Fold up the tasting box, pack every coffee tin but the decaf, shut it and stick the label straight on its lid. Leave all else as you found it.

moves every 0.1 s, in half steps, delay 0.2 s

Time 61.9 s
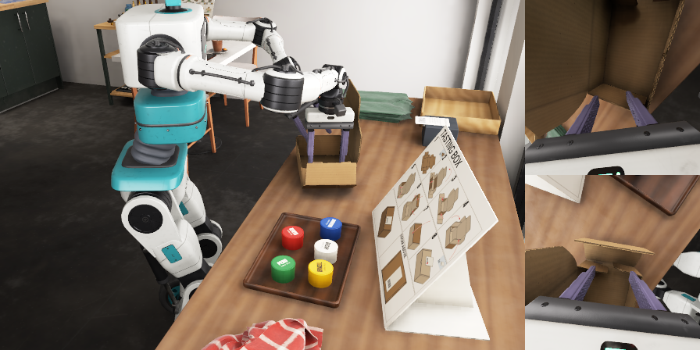C528 R545657553499600500400499497080e510578488 L546656606545589509416546470064e500583672

L503514503506504500500
L501524501510510502500
L500524506513512502500
L501518510514512504500
L501520510514512504500
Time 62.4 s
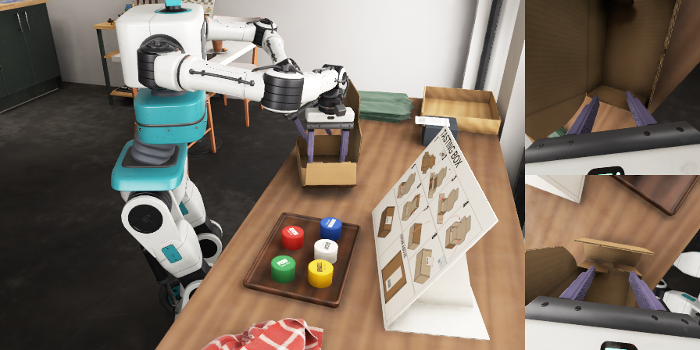C528 R545657553499600500400499497080e510578488 L546658605545588510415547477064e501583670

L501520510513510505500
L502522509511506506500
L501526510511504506500
L502532509
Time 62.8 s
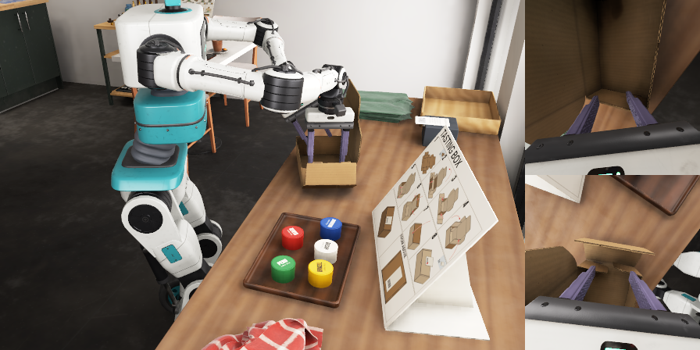C528 R545657553499600500400499497080e510578488 L546659605547588513413548487064e502583668

L504538507507498505500
L504540504501492504500
L504544502496488504500
R497520497 L504544499
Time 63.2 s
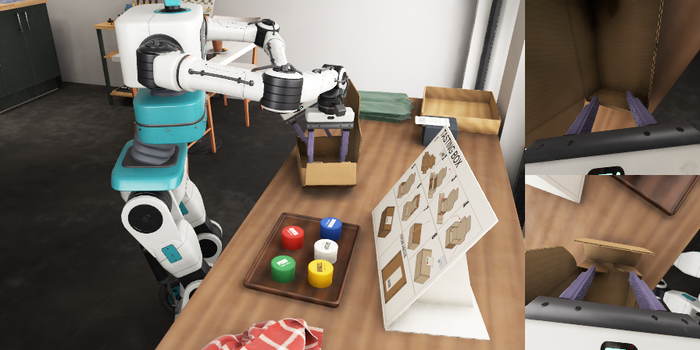C528 R545657553499600500400499497080e510578488 L546660605547587517413549490064e503583665

hold
hold
hold
hold
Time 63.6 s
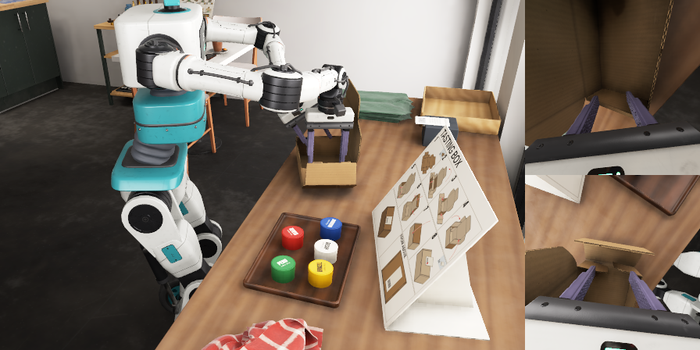C528 R544657553499600500400499497080e510578488 L547660604550584520416553485064e503585663

hold
hold
R487486501500500500487 L500524500488494514500
R476452503499496499484 L499508496480490513500e492498524
R480428505500474497500 L496496496477494510500e489492532
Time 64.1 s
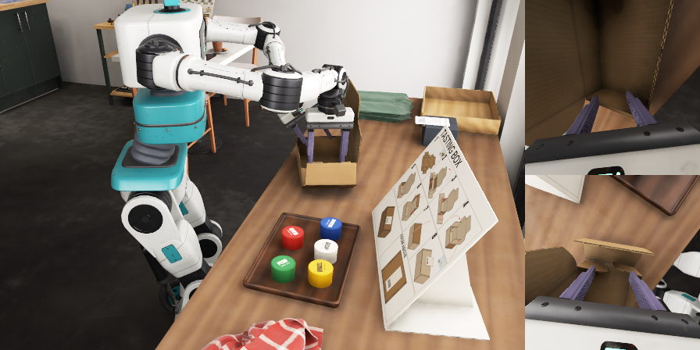C528 R544656553499600500400499498080e510578488 L547660604550584520417553485064e503585663

R481428503500446497500 L494488497480502508500
R483438496500430500500 L496490498483520505500
R487450485499424501500 L499498501486534502500
R495466467497422503500 L498508504493530501500
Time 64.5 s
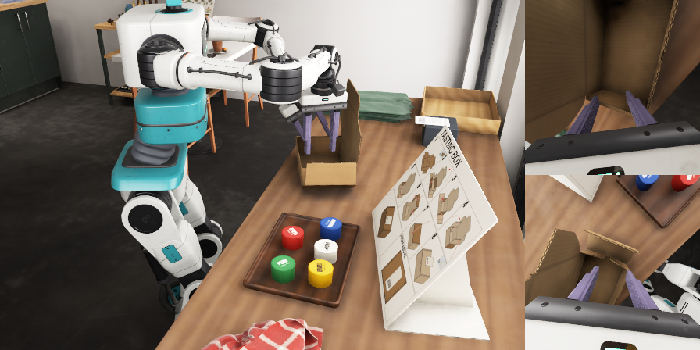C528 R539642553501600500405501470064e509572485 L546658604546588508414546477064e501583669

R501482450493420504500e487486477 L500516503499518501500
R506490438491420502500e484488474 L503518500
R509494432491422502500e480490469 L500520500
R514502423491422505500
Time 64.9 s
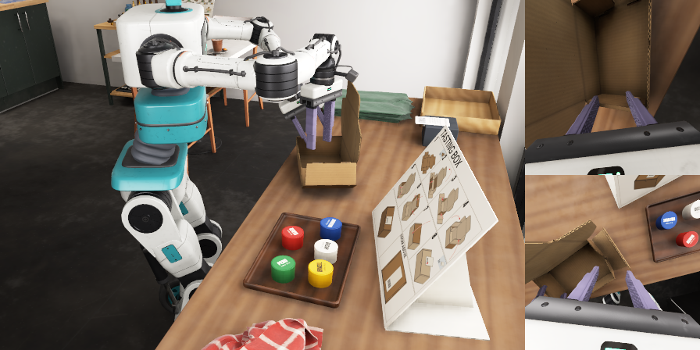C528 R538635545500600497438497421064e507568480 L546659604546589496411546492064e497583678

R518510413493424507500 L500520503
R518534419490442507500
R516562440489464502500
R513576485499484499500
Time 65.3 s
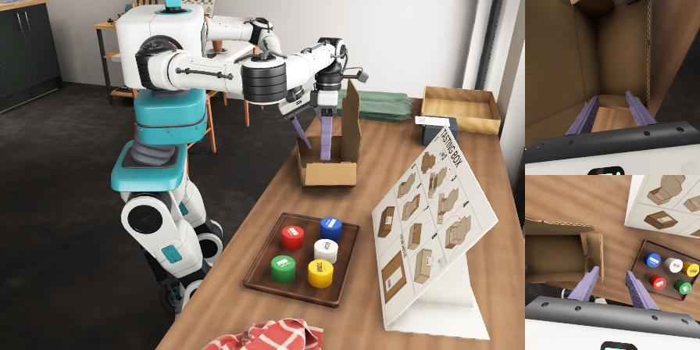C528 R541638525500599490494490401064e500568470 L546659604548588496412547492064e497584678

R509574527510496496500
R504548561520498495500e504518504
R502520577527498497500 Le500502497
R501506572531500499500e496514496
